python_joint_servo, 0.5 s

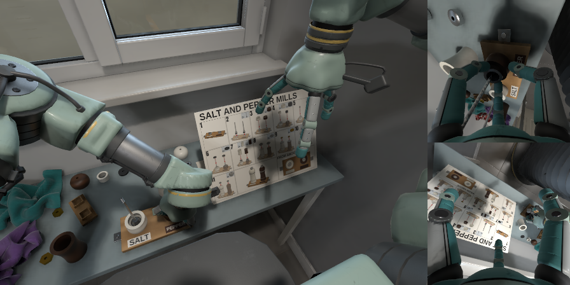R joints 120 63 -84 124 -113 139 103, 336 -303 333, 0 0 -100, 0 100 0, 142, tips 0 -82 147, 71 41 147, -71 41 147. L joints 106 -8 -123 117 -129 85 -48, 388 -22 58, 35 18 -92, -80 -45 -39, 40, tips 0 28 146, 24 -13 148, -24 -15 147. Torso joints 326. Base. Head -21 44. Camera 102 -32 584, 67 -26 -70, -36 -93 0
right.servo_j([2.088, 1.099, -1.461, 2.161, -1.968, 2.429, 1.804])
right.gripper.move(0.142)
right.move_thumb(0.000, -0.082, 0.147)
right.move_index(0.071, 0.041, 0.147)
right.move_middle(-0.071, 0.041, 0.147)
left.servo_j([1.843, -0.143, -2.155, 2.049, -2.255, 1.489, -0.840])
left.gripper.move(0.040)
left.move_thumb(0.000, 0.028, 0.146)
left.move_index(0.024, -0.013, 0.148)
left.move_middle(-0.024, -0.015, 0.147)
torso.move(0.326)
base.move(0.000, 0.000, 0.000)
head.move(-0.367, 0.770)

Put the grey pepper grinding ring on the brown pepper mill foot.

left.servo_j([1.838, -0.138, -2.163, 2.044, -2.261, 1.482, -0.844])
left.gripper.move(0.025)
left.move_thumb(0.000, 0.028, 0.147)
left.move_index(0.018, -0.013, 0.146)
left.move_middle(-0.018, -0.014, 0.146)
